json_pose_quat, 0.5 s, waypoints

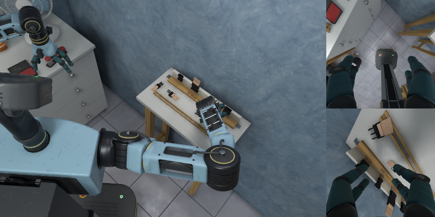R 372 -566 97, 39 -31 -86, -16 90 -40, 54, tips 19 -35 131, 19 35 131, -19 35 131, -19 -35 131. L 443 117 268, 0 0 -100, 0 -100 0, 112, tips 19 66 131, 19 -66 131, -19 -66 131, -19 66 131. Base. Camera -208 -321 1043, 53 -2 -85, 5 -100 5
{"right": {"position": [0.372, -0.566, 0.097], "rotation": [0.183, -0.121, 0.958, -0.186], "gripper": 0.054, "thumb": [0.019, -0.035, 0.131], "index": [0.019, 0.035, 0.131], "middle": [-0.019, 0.035, 0.131], "ring": [-0.019, -0.035, 0.131]}, "left": {"position": [0.443, 0.117, 0.268], "rotation": [0.000, -1.000, 0.000, 0.001], "gripper": 0.112, "thumb": [0.019, 0.066, 0.131], "index": [0.019, -0.066, 0.131], "middle": [-0.019, -0.066, 0.131], "ring": [-0.019, 0.066, 0.131]}, "base": [0.000, 0.000, 0.000]}

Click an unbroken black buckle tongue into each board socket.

{"right": {"position": [0.320, -0.609, 0.076], "rotation": [-0.015, 0.366, 0.930, 0.020], "gripper": 0.053, "thumb": [0.019, -0.034, 0.131]}}
